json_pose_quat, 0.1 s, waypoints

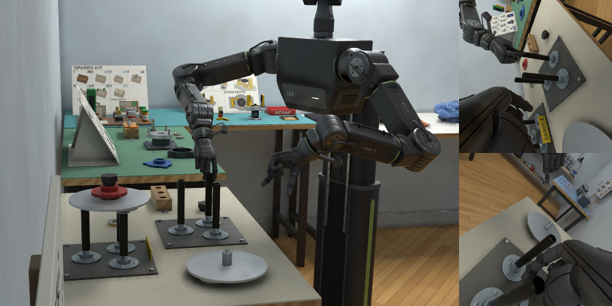R 463 -38 154, 0 0 -100, 42 91 0, 1, tips 2 29 104, 24 47 105, 5 37 59, -8 35 52, -18 34 47. L 481 285 202, 57 0 -82, 0 100 0, 61, tips 13 11 103, 13 -89 104, 5 -37 63, -8 -34 56, -18 -33 50. Base. Camera 1575 1510 649, -59 -78 -21, -80 60 2
{"right": {"position": [0.463, -0.038, 0.154], "rotation": [0.001, -0.217, -0.976, -0.001], "gripper": 0.001, "thumb": [0.002, 0.029, 0.104], "index": [0.024, 0.047, 0.105], "middle": [0.005, 0.037, 0.059], "ring": [-0.008, 0.035, 0.052], "little": [-0.018, 0.034, 0.047]}, "left": {"position": [0.481, 0.285, 0.202], "rotation": [0.301, 0.001, 0.954, 0.000], "gripper": 0.061, "thumb": [0.013, 0.011, 0.103], "index": [0.013, -0.089, 0.104], "middle": [0.005, -0.037, 0.063], "ring": [-0.008, -0.034, 0.056], "little": [-0.018, -0.033, 0.050]}, "base": [0.000, 0.000, 0.000]}

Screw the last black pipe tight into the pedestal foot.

{"right": {"position": [0.464, -0.038, 0.153], "rotation": [0.000, -0.215, -0.977, 0.000], "gripper": 0.000, "thumb": [0.010, 0.035, 0.104], "index": [0.020, 0.039, 0.103], "middle": [0.005, 0.037, 0.058], "ring": [-0.009, 0.035, 0.052], "little": [-0.018, 0.034, 0.046]}, "left": {"position": [0.481, 0.285, 0.201], "rotation": [0.301, 0.001, 0.954, 0.001], "thumb": [0.013, 0.010, 0.103], "ring": [-0.009, -0.034, 0.056], "little": [-0.018, -0.033, 0.052]}, "base": [0.000, 0.000, -0.001]}
